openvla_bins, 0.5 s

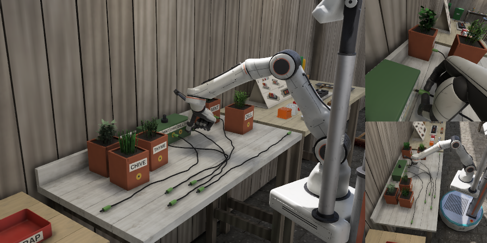R 48 48 1971, -32 78 55, 64 -25 73, 0, tips 25 51 154, 27 79 156, 9 63 91, -14 60 81, -31 59 73. Base. Camera 1573, 0 -95 -33

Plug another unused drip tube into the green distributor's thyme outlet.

126 128 129 128 128 128 0 129 136 122 130 120 121 128 129 126 128 129 126 127 128 127 128 128 128
